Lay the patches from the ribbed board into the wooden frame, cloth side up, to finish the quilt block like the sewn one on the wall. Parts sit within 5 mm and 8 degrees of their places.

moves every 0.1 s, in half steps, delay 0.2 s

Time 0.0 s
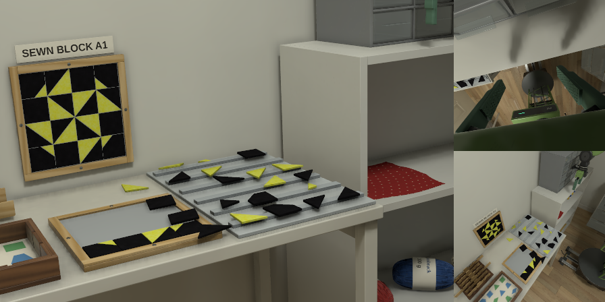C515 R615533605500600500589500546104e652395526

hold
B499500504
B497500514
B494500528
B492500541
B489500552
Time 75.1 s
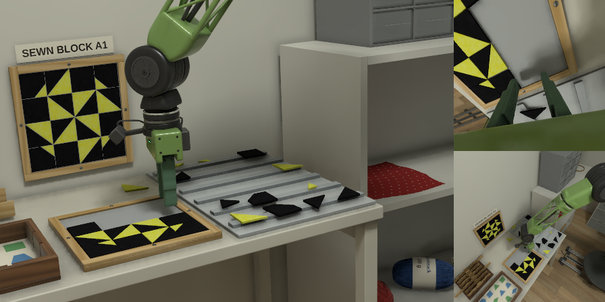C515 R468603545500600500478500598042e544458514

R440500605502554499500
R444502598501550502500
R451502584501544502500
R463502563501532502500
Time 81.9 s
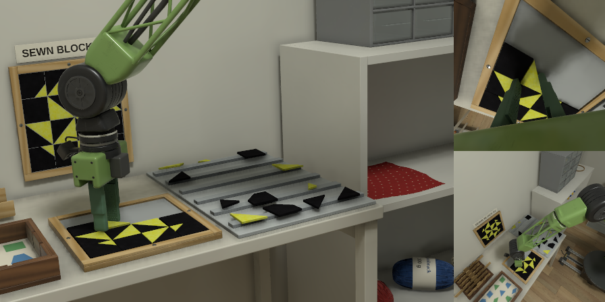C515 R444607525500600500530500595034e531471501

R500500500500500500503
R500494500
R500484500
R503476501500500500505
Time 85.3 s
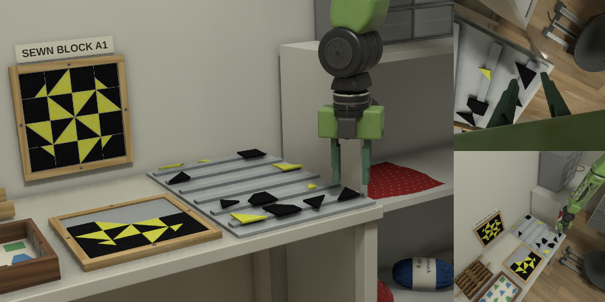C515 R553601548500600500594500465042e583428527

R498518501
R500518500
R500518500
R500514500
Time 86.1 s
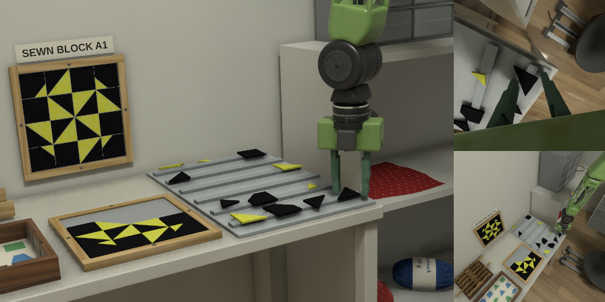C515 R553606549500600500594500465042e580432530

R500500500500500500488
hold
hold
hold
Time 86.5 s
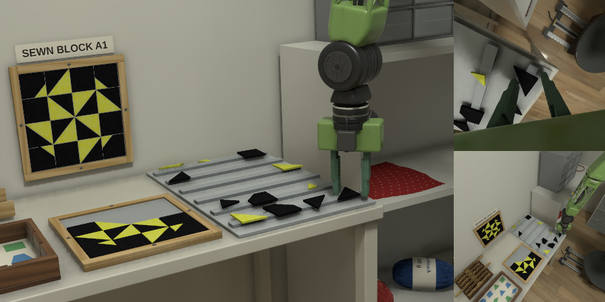C515 R553607549500600500594500465042e579432530

hold
R500500500500500500495
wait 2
R500490500
R500480500
R497476499500498500500
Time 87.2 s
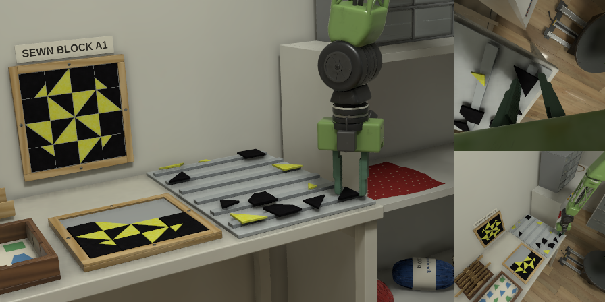C515 R553606549500600500594500465034e579432530

R491480500500496500500
R477486497500490500500
R460492494500484500500
R443498491500476500500
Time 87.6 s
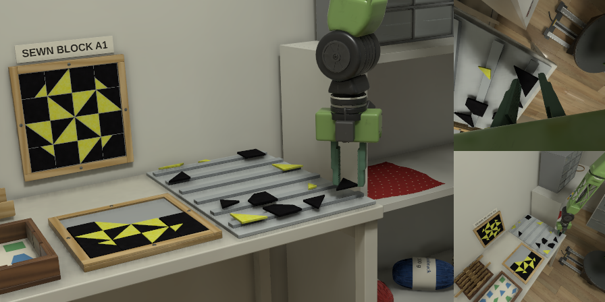C515 R551602548500600500595500468034e582429527

R429500489500468500500
R420502489501464502500
R417502488501464502500
R417500488500464500500
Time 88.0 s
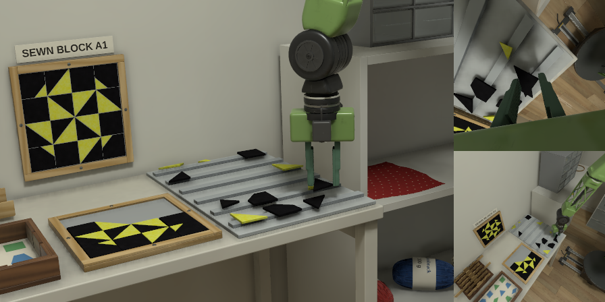C515 R538601546500600500599500488034e577431523

R415498488500464500500
R415500488501464502500
R415500488501462502500
R415500488500462500500
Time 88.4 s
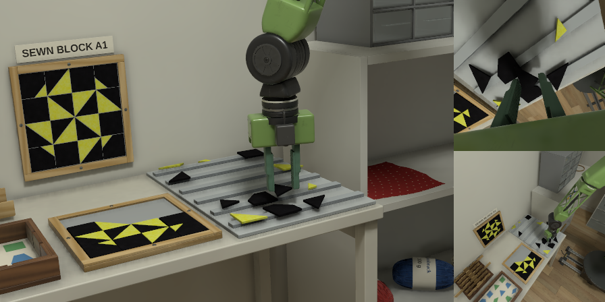C515 R519601544501600500599499516034e569435519

R415502488500464500500
R415500488501464502500
R415500488501464502500
R415500488500464500500
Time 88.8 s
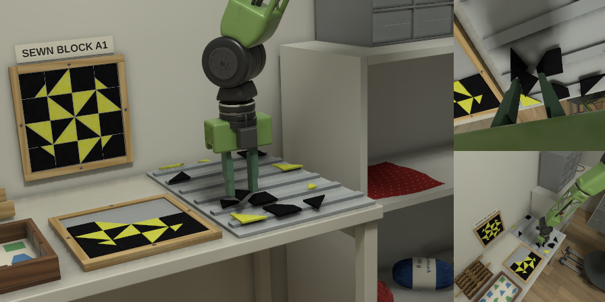C515 R500601541500600500590500543034e560441515

R415500488500462500500
R417502488498462501500
R415500488499464503500
R415500488501464502500
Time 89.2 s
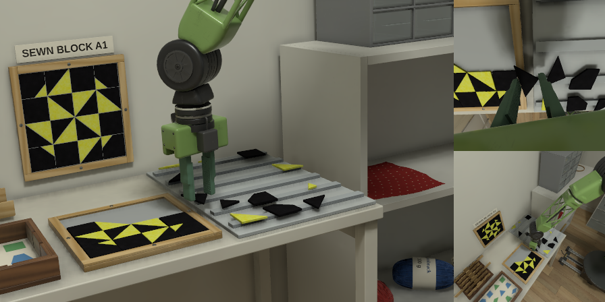C515 R484601539501600500576499564034e551448511

R415500488501464502500
R417502488500464500500
R420500489500464500500
R431502490501470502500
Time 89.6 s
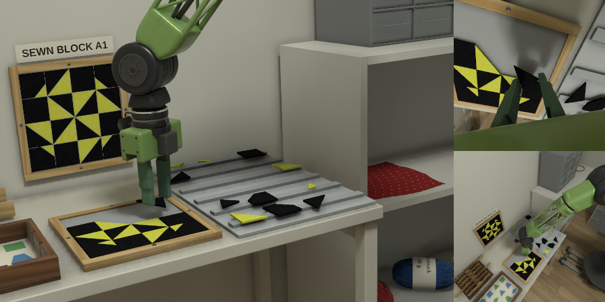C515 R463601536500600500552500585034e543457509

R446504492501476502500
R463506495500484500500
R477508497500490500500
R491510500
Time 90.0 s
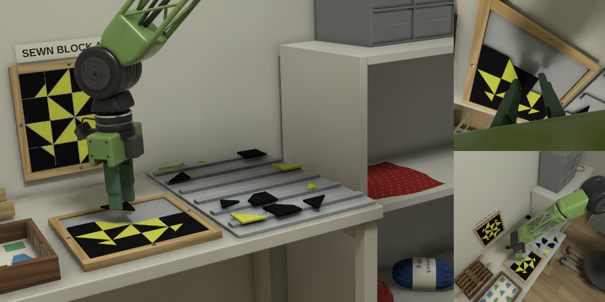C515 R449602534500600500533500594034e536466506

R497510499
R500506500
R500504500
hold
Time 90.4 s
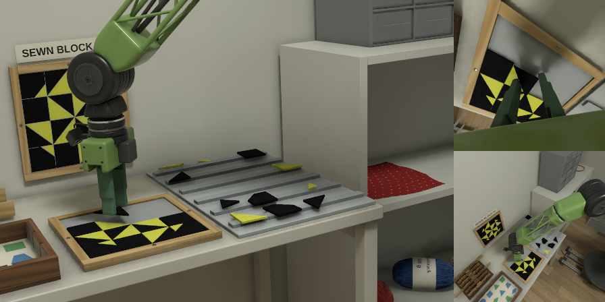C515 R447604534500600500530500595034e533469506

hold
hold
R500504500
R500508500
R500510500
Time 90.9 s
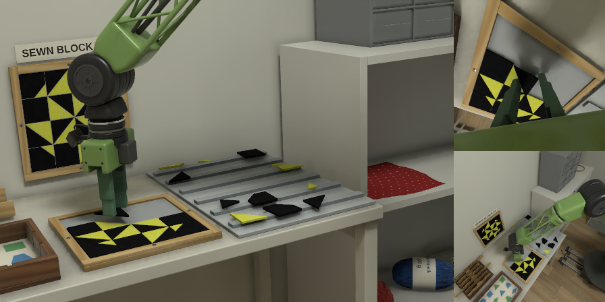C515 R447604534500600500530500595034e533469506

R500510500
R500510500
R500508500
hold
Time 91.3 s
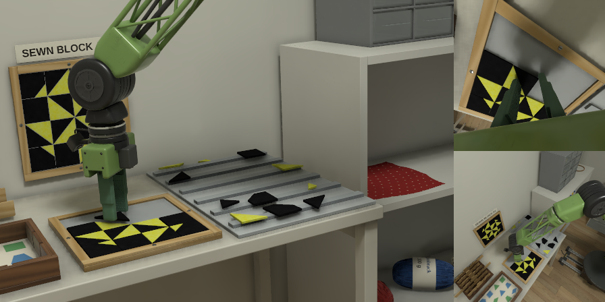C515 R447606534500600500530500595034e533470507

R502502499
R503502497
hold
R501500497
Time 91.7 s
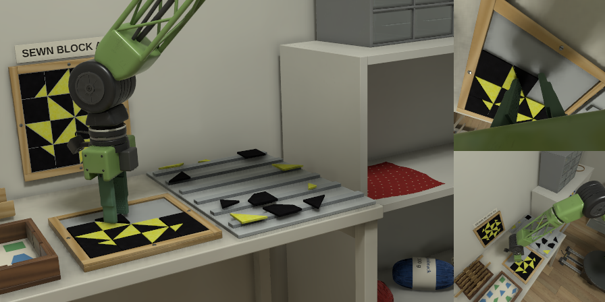C515 R447607533500600500530500595034e532471507

hold
hold
hold
R500500500500500500510
R500500500500500500503
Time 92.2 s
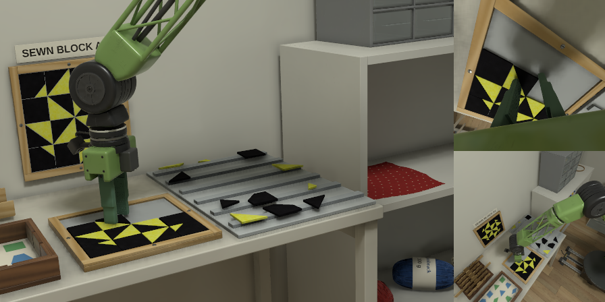C515 R447607533500600500530500595034e532470506

R500494500
R500484500
R501474502500500500505
R502472504500504500500
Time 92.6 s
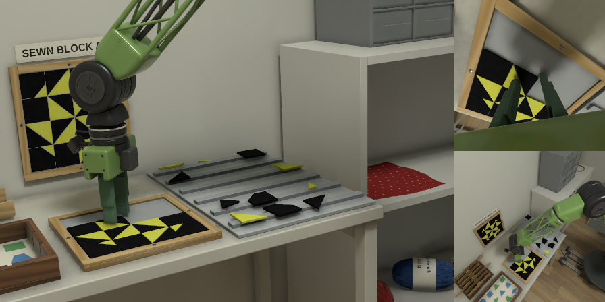C515 R447606533500600500530500595037e533470506

R506480513500512500500
R512488525500520500500
R518496540500532500500
R523500551500544500500
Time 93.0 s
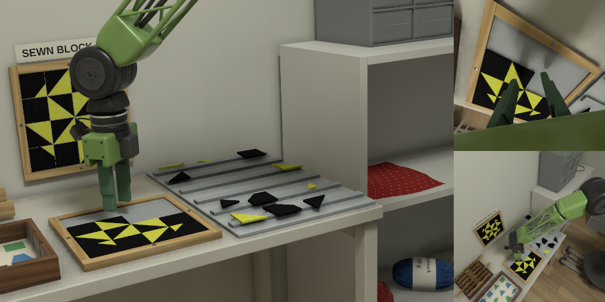C515 R448601535500600500536500593042e535467506

R527500558500550500500
R532500565500554500500
R533500566500556500500
R531498567500558500500
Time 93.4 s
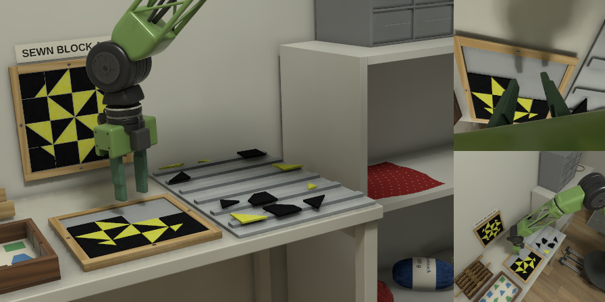C515 R454601547500600500565500576042e538466513

R530500565500556500500
R533500566500556500500
R533500566500556500500
R531500567500556500500
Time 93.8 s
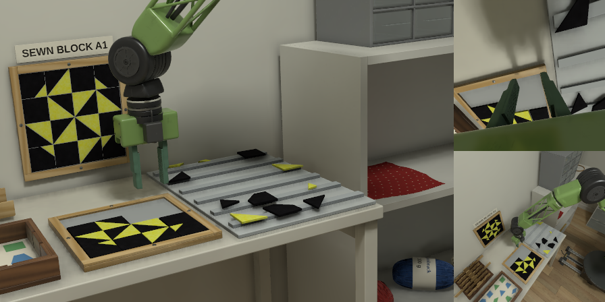C515 R461601561500600500591500541042e542465522

R530500565500556500500
R530500565500556500500
R528500560500550500500
R525500550502542499500
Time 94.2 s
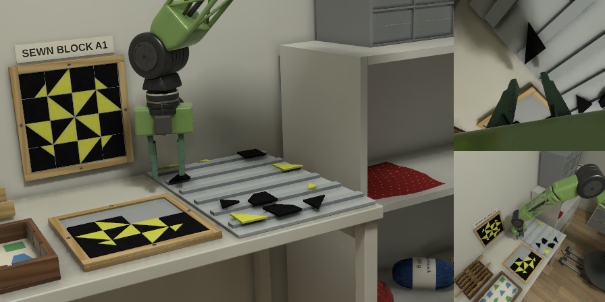C515 R468601576500600500600500498042e546466531

R519500535502532499500
R510500522500520500500
R506500513500510500500
R503500505
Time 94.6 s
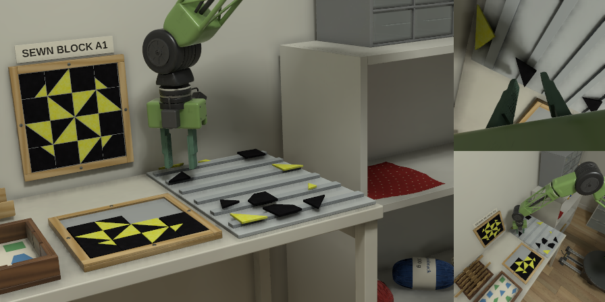C515 R472601586500600500595500469042e550466538

hold
R500502500500500500500
R500500500
hold
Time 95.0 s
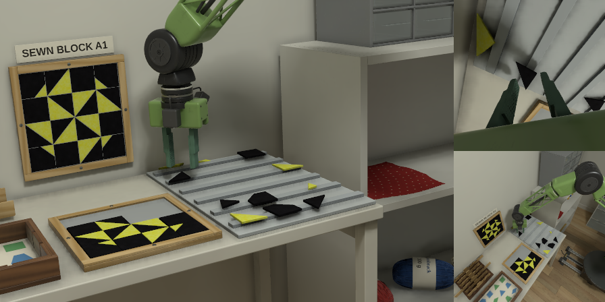C515 R473601587500600500594500466042e550466539

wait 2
R500508500
R500514500
R500518500
R500518500
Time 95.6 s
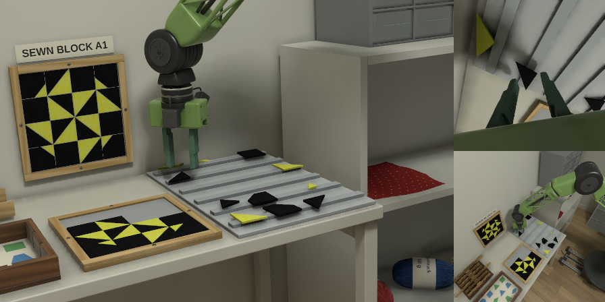C515 R473601587500600500594500466042e550467539

R500518500
R500514500
R500508500
hold
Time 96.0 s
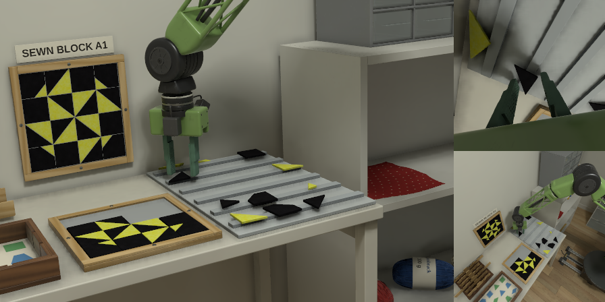C515 R473605587500600500594500466042e549469540

R500502500
R500500500500500500488
hold
hold
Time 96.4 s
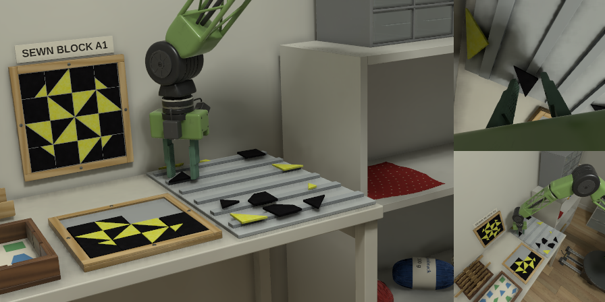C515 R473607587500600500594500466042e548470540

hold
hold
R500500500500500500495
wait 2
R500494500
R500488500
R499484494
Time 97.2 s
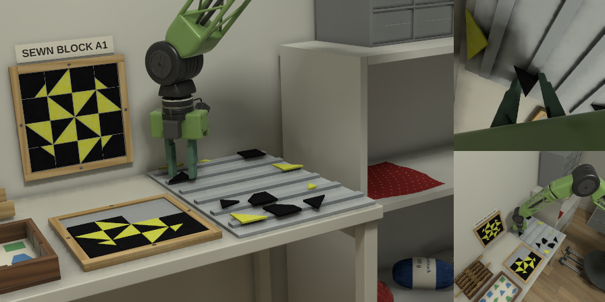C515 R473607587500600500594500466034e548470540

R498486486
R491490467
R486496447
R482500422500498500500
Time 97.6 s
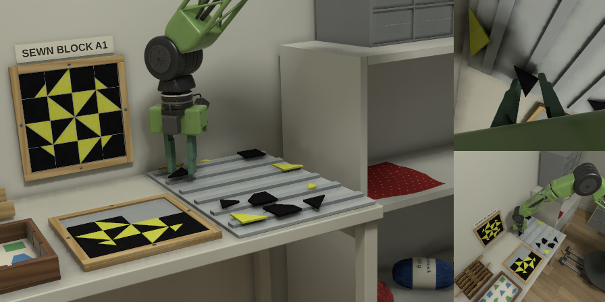C515 R473604586500600500594500466034e549467539

R480500408
R477500398500498500500
R479498397
R479500397498498501500
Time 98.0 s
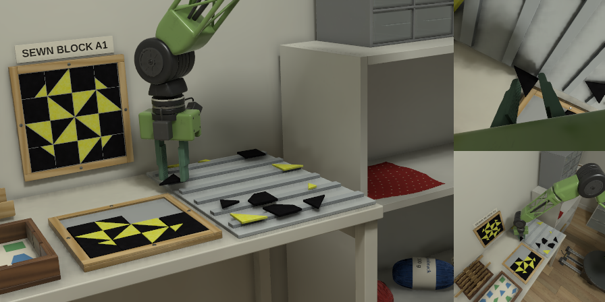C515 R470603573500600500594500467034e546464529

R478500400498496501500
R478502409
R482500422
R489502448
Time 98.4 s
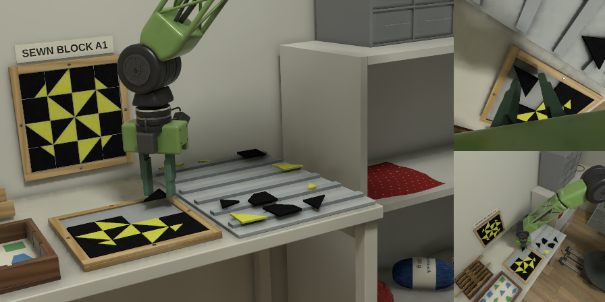C515 R464603547500600500595500469034e542461515

R494502468
R496502486
R498502496
R500502500
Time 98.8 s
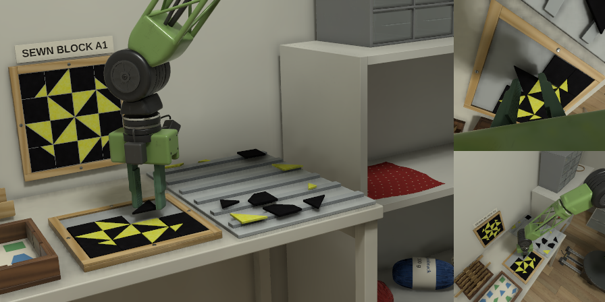C515 R461604535500600500595500469034e540460508

hold
hold
hold
R500504500
R500510500
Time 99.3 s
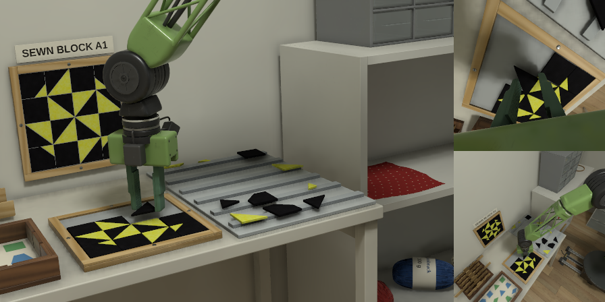C515 R461604534500600500595500469034e540460507

R500512500
R500512500
R500510500
R500508500
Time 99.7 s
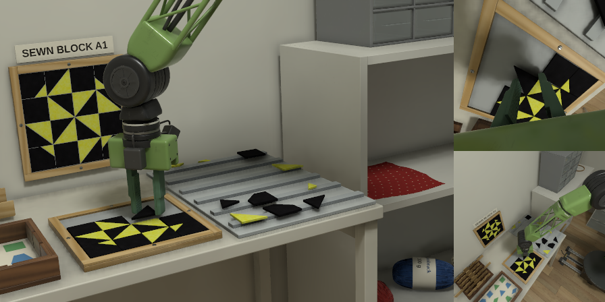C515 R461606534500600500595500470034e539461508

hold
R499502498
R500502496
hold
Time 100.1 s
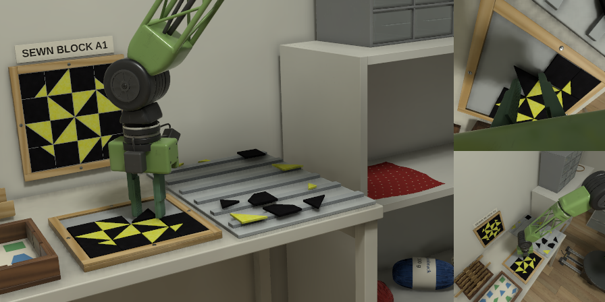C515 R461607534500600500595500470034e539462508

hold
hold
R499500498500498500510
R500500500500498500503
R500498500
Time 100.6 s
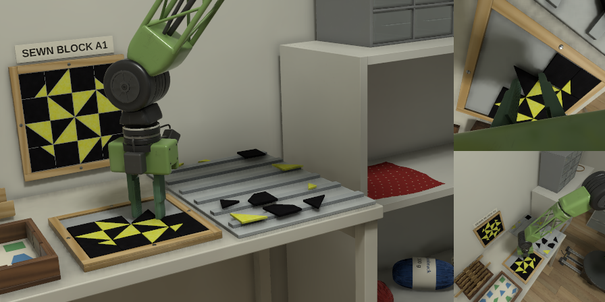C515 R461607533500600500595500470034e539462508

R502490499
R502478499500500500505
R503472503500498500500
R509476509500494500500
